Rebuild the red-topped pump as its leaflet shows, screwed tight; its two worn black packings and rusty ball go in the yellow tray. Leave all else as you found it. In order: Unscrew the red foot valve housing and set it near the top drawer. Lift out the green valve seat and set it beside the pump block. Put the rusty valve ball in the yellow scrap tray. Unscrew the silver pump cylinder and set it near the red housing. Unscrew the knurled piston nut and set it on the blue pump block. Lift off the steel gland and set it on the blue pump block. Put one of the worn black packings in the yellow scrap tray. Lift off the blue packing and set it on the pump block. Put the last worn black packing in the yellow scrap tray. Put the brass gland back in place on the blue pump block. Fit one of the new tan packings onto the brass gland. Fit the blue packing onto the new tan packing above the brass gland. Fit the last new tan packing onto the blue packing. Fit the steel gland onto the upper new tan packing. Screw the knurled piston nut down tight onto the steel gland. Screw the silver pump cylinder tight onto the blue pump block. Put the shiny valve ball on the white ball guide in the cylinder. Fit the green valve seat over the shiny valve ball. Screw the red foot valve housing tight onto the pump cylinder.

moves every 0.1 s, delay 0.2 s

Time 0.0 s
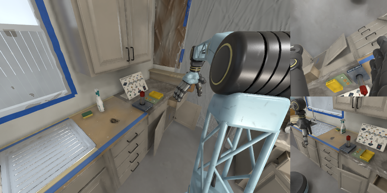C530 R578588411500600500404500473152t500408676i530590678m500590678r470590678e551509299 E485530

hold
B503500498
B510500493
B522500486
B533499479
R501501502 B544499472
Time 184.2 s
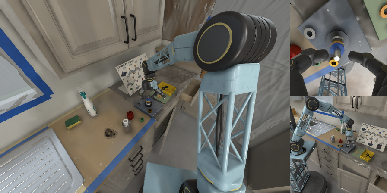C544 R510644404500600500597499525039t500468658i530623658m500530661r470624658e550516312 E510544

R532514536500520500500e507515526
R537532542500524500500e508523536
R541542544500526500500
R537544541500525500500
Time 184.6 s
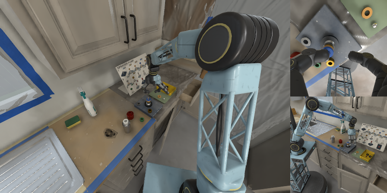C543 R519643415501600500600499503038t500468658i530624657m500530661r470624657e552521321 E510544

R531541535501521500500
R523534526501516500500
R514523515501509500500
R506513507501504499500
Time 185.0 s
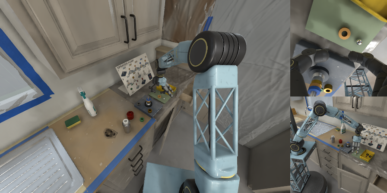C544 R533660431500600499596500471038t500468658i530624657m500530661r470624657e553532335 E510544

R502505502
hold
R500500499501500500500
hold
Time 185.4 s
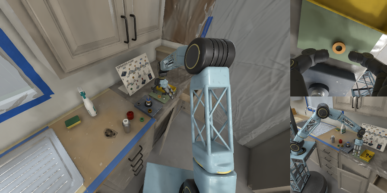C544 R536665434501600500594499466038t500468658i530624657m500530661r470624657e553534337 E510544

hold
R501506499
R502513498
R501517497
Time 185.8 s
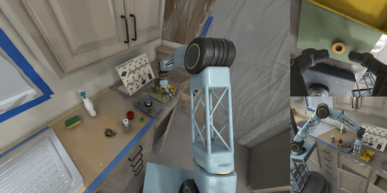C544 R536665434501600500594499465038t500468658i530624657m500530661r470624657e553534337 E510544

R500515499t500502500m500498500
R500510499500500501500t500505500m500494500
R501506500
Rt500504500m500494500
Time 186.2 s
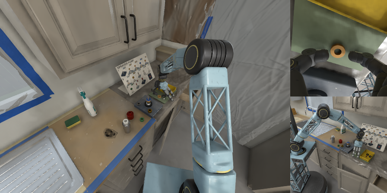C543 R536671433501600500594499466036t500469658i530624657m500529660r470624657e553536339 E510544

Rt500503500m500494500
Rt500503500m500494500
Rt500499499m500499499
Rt500504497i500497503m500491495r500497503
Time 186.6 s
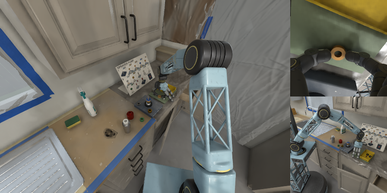C543 R536672433500600500594500466026t500473659i530624657m500522661r470624657e553536340 E510544

Rt500510494i500493506m500482490r500493506
Rt500515492i500493506m500477487r500493506
R500497500i500492506r500492506
R500493500t500517491i500492506m500475487r500492506
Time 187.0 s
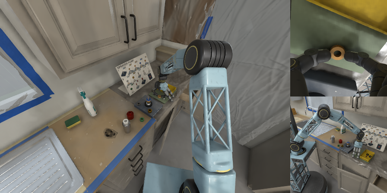C544 R536672433500600500594500466025t500473658i530620661m500521660r470620661e553536340 E510544

R499485500i500492506r500492506
R499475499500499500500i500492505r500492505e503491491
R495465495500495500500i500492505r500492505e504485485
R490458488500488500500i500492505m500476486e503481479
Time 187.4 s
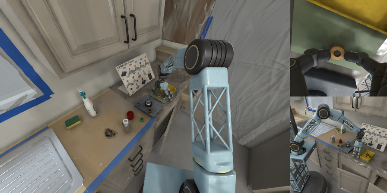C544 R536668433500600500594500466024t500473659i530611668m500520660r470611668e554534337 E510544

R481454479500479500500i500492505r500493504e501476472
R471454469499469500500e501474467
R464456462499461500500e500473464
R460460456499456500500e500475463
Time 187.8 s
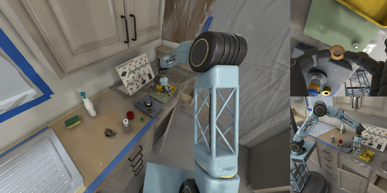C544 R531651427500600501599500486024t500473659i530601674m500520660r470602673e555525327 E510544

R460468458500457500500t500518490r500498501e500479467
R465480462500462500500
R474493472499471500500
R482504481499481500500
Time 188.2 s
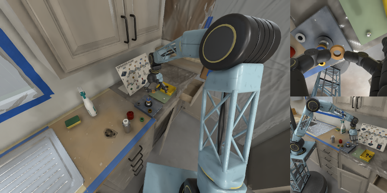C543 R515637411500600501591499543024t500473659i530599675m500520660r470599675e555516313 E510544

R490508490499490500500
R496506496499496501500
hold
hold
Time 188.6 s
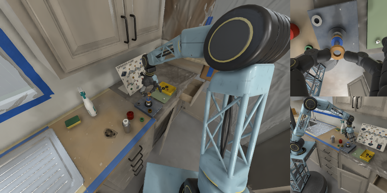C543 R509638404501600500577499563024t500473659i530599675m500520660r470599675e554515311 E510544

hold
R500501501
R501503501
R501507501
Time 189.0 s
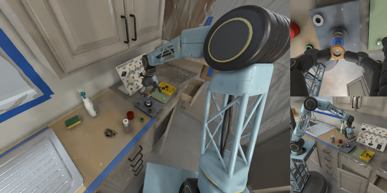C543 R509638404500600500577500563024t500473659i530599675m500520660r470599675e554515312 E510544

R501510500
R500513500
R500515500
R500515500
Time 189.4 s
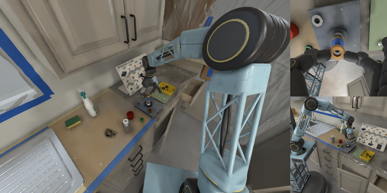C543 R509641404500600500577500563024t500473659i530599675m500520660r470599675e554517314 E510544

R501516500
R501519500500500499500
R500520500
R500516500
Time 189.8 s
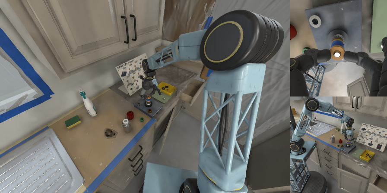C543 R509646404500600500577500563024t500473659i530599675m500520660r470599675e553518316 E510544

R500511500
R501508500
R501508500500500500500
hold
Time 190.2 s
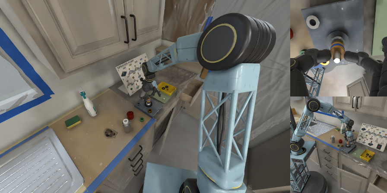C543 R509650404500600500577500563025t500473658i530599675m500521660r470599675e553519318 E510544

hold
R501505500
R501501500
R501499500
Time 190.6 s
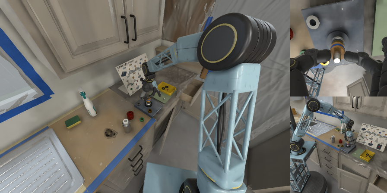C543 R509650404500600500577500563025t500473658i530599675m500521660r470599675e553519317 E510544

R500498500
R500497500
R500496500
hold
Rt500517491m500475485r500498500
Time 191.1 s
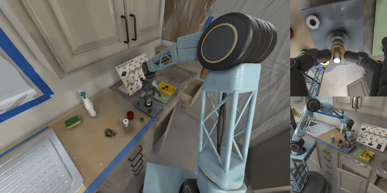C544 R509649404500600500577500563024t500473659i530599675m500521661r470599675e553518316 E510544

hold
Rm500475484r500498501
Rr500498501
R501500500
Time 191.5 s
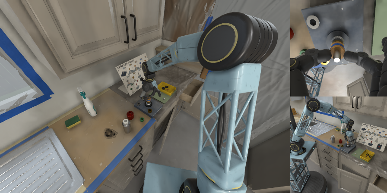C544 R509649404500600500577500563024t500473660i530599675m500520661r470597675e553518316 E510544

R501504500
R501506500
R500506500
R500505500t500509496m500487494
R500502500t500501500m500500501
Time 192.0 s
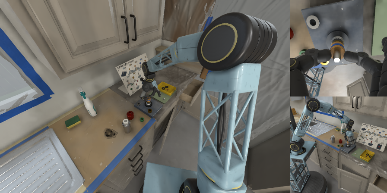C543 R509649404500600500577500563024t500473659i530599675m500520660r470595676e553518317 E510544

R500501500t500499500
Rm500501500
Rt500498500m500502500
Rt500498500
Rt500494500i500502499m500506500r500502499
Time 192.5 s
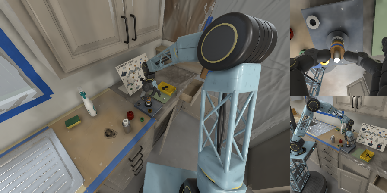C543 R509649404500600500577500563025t500472659i530599675m500521661r470595676e553518317 E510544

Rt500494499i500513492m500508500r500515492
Rt500497499i500514491r500517491
Rt500500499i500514491r500516490
Ri500513490r500515489
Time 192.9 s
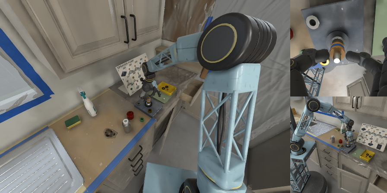C543 R509649404500600500577500563037t500467659i530606671m500527661r470603672e553518317 E510544

R500496500i500511491r500513490
R500491500i500505495m500500499
R497482500500495500500i500505496
R492474499500488500500i500503497r500502498
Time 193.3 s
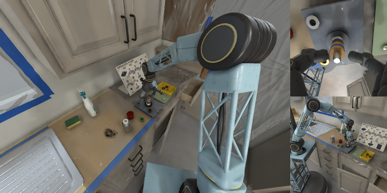C544 R509649404500600500577500563039t500468658i530619662m500530661r470622660e553518316 E510544

R484477499500478500500e505498497
R476489499500467500500i500505496
R470509500500458500500
R465525500499452500500
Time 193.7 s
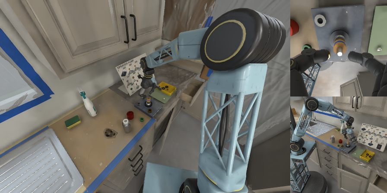C543 R504640404500600500562499578038t500468658i530618663m500529660r470624657e554517315 E510544

R467535499499455500500i500505496
R473539499500462501500
R481533498500473501500i500502498
R489522498500484501500
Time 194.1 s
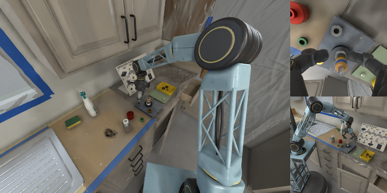C544 R492650403501600499505501600038t500468658i530624658m500529660r470625657e553525326 E510544

R495512500501493500500
hold
hold
hold
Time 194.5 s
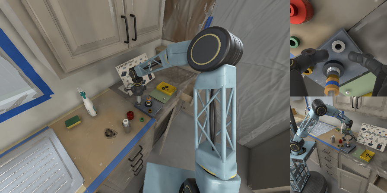C544 R487659403501600500484500599038t500468658i530625657m500529660r470625657e552528330 E510544

hold
R500501500
R499506500
R499513501500500501500
R499516501e502508510
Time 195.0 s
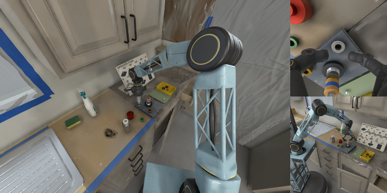C543 R487659403501600500484500599038t500468658i530625657m500529660r470625657e552528330 E510544

R500515500t500502500m500499500
R500509499t500505500m500495500
R500506499t500505500
Rt500504500m500495500
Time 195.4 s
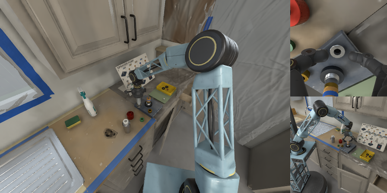C544 R487665403500600500484500599037t500469658i530625657m500529660r470625657e552531333 E510544

Rt500503500m500495500
Rt500503500m500495500
Rt500503500m500495500
Rt500500499m500499499
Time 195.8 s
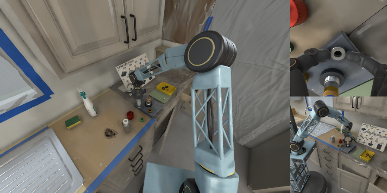C544 R487666403500600500484500599026t500473658i530625657m500523660r470625657e552531333 E510544

Rt500502498i500496503m500495497r500496503
Rt500504497i500493506m500492496r500493506
R500496500t500505497i500493506m500491496r500493506
R500490500t500507497i500492506m500490496r500492506
R501479500500499500500i500492506r500492506
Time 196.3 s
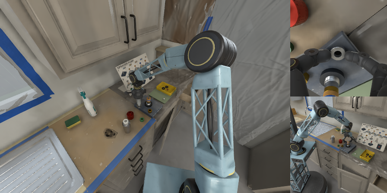C544 R487666403500600500484500599026t500473658i530620661m500522660r470620661e552531333 E510544

R501467500i500492506r500492506
R506456501500493500500i500492505r500492505
R512450500500483500500i500492505m500489495r500492505
R520453500500472500500i500492505r500492505
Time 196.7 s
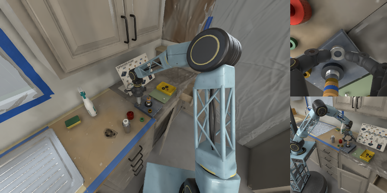C544 R487656403500600500483500599025t500473658i530611668m500522660r470611668e554526328 E510544

R525462500499465500500i500492505r500492505e529492486
R528471501499460500500e531496490
R531483501500458500500e531499494
R531494500500457500500
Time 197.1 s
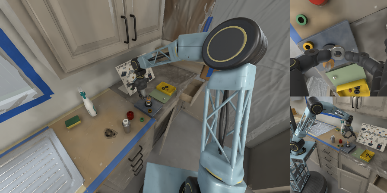C543 R495639403500600500446500584025t500473658i530601674m500522660r470601674e564522322 E510544

R526503500500463500500
R519507501500473500500
R510506501500485500500
R504503500
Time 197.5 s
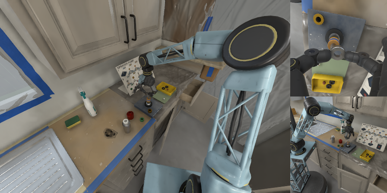C544 R506637404499600500410499543025t500473658i530599675m500522660r470599675e574522321 E510544

hold
hold
hold
R500501498
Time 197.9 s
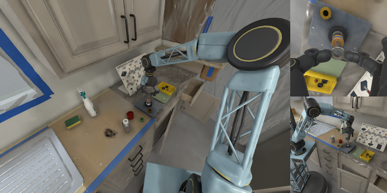C544 R508638404499600500406499535025t500473658i530599675m500522660r470599675e575523321 E510544

R500503497
R500507497500500499500
R500510499
R500512500
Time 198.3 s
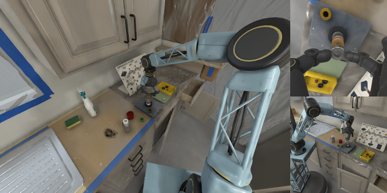C543 R508639403500600500407499536025t500473658i530599675m500522660r470599675e575523321 E510544

R501511500
R501511500
R500511500t500505498m500492497
R500509500t500502499m500497499
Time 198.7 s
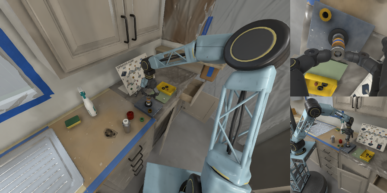C543 R508643403500600500407500536025t500473658i530599675m500522660r470599675e575524323 E510544

R500506499t500499500m500501500
hold
Rt500498500m500501500
Rt500497500i500506497m500504500r500506497
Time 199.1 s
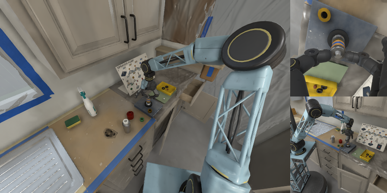C543 R508647403500600500407500536026t500473658i530599675m500522660r470599675e575525324 E510544

R500500500t500495500i500514491m500507500r500515491
Rt500496500i500518488r500515491
Ri500516488r500512492
Rt500499500i500512490r500508494
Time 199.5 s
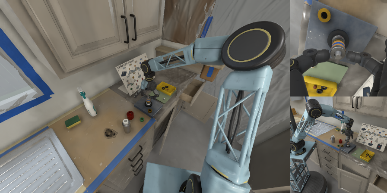C543 R508647403500600500407500536036t500469658i530611668m500528660r470611668e575525324 E510544

R500498500500499500500i500508494
R501493498500496500500i500505496r500506495
R501488494500492500500t500499500m500501500r500505495
R502486487500482500500m500502500r500505495e511495491
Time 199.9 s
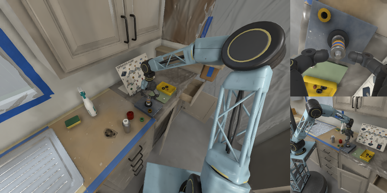C544 R508646403500600500406500533038t500468658i530624658m500529660r470619662e575525324 E510544

R503490480500470500500r500504496
R504503472500458500500t500499500r500503497
R505516467499452500500r500503497
R504528467499452500500e525511505
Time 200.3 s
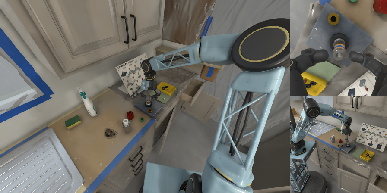C543 R509643395500600501400500496040t500467658i530624657m500531661r470620661e580523320 E510544

R504533473499459500500r500503497e524514510
R503528480500470500500r500506494
R501518488500482500500r500507494
R500508494500492500500
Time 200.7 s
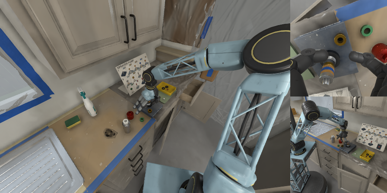C544 R511654384501600500418500442041t500467658i530624657m500531661r470618663e589527322 E510544

Rr500504497
Rr500503497
hold
hold
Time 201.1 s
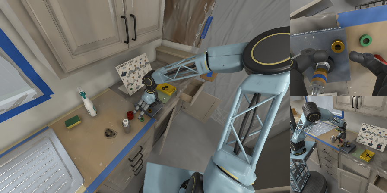C543 R511656383501600500423501437041t500467658i530624657m500531661r470623659e590528323 E510544

R501503500
R501508500
R501515500500500501500
R500522500
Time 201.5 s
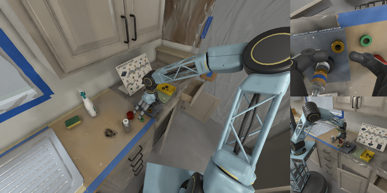C543 R511658383501600500423500437041t500467658i530624657m500531661r470625657e590528324 E510544

R500522499
R500516499t500501500m500499499
R500509500t500504500m500496499
R501504500t500505500m500495500
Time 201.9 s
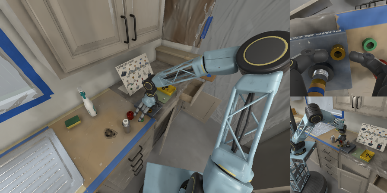C544 R511666383500600500423500437041t500467658i530624657m500531660r470625657e589531328 E510544

R500502500t500505500m500495500
Rm500495500
R500500500t500498500m500495500
Rm500495500
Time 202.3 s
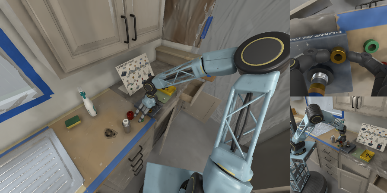C543 R511667383500600500423500437030t500472658i530624657m500526660r470625657e589532328 E510544

Rt500501499i500499501m500497498r500499501
Rt500506498i500496504m500494497r500493506
Rt500509496i500493506m500490494
R500498500i500491508m500490495r500492506
